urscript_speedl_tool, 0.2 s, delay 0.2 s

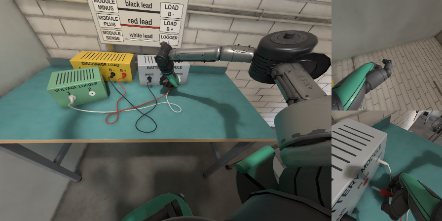R 25 364 534, -38 88 27, 92 34 20, 4, tips 17 33 107, 18 58 109, 7 46 62, -10 43 56, -22 42 51. L -259 -342 76, 42 -51 75, 88 3 -47, 0, tips 53 -88 73, 17 -80 125, 4 -87 125, -13 -88 121, -28 -92 108. Base. Head -26 38. Camera 404, 5 73 69, 100 -7 0

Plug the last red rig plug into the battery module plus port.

speedl(in_tool([0.034, 0.007, 0.009, 0.00, 0.00, 0.00]), a=5) # right
rq_move(255) # right
set_thumb([0.000, 0.000, 0.000]) # right
set_index([0.000, 0.000, 0.000]) # right
set_middle([0.000, 0.000, 0.000]) # right
set_ring([0.000, 0.000, 0.000]) # right
set_little([0.000, 0.000, 0.000]) # right
speedl(in_tool([0.000, 0.000, 0.000, 0.00, 0.00, 0.00]), a=5) # left
rq_move(255) # left
set_thumb([0.000, 0.000, 0.000]) # left
set_index([0.000, 0.000, 0.000]) # left
set_middle([0.000, 0.000, 0.000]) # left
set_ring([0.000, 0.000, 0.000]) # left
set_little([0.000, 0.000, 0.000]) # left
set_base([0.000, 0.000, 0.00])
set_head([0.00, 0.00])
